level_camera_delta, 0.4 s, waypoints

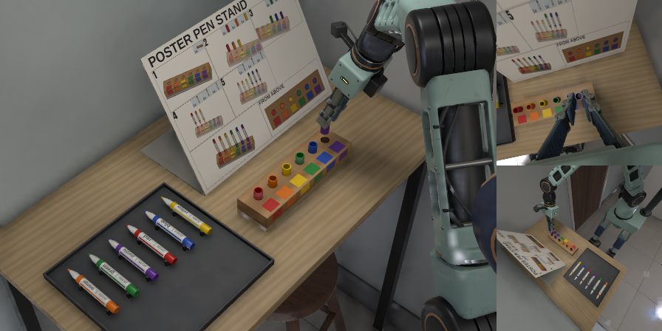R 164 941 1054, -26 94 22, 66 1 75, 17. Camera 1067, 0 72 70, 100 0 0

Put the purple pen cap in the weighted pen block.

R505522509501500500483
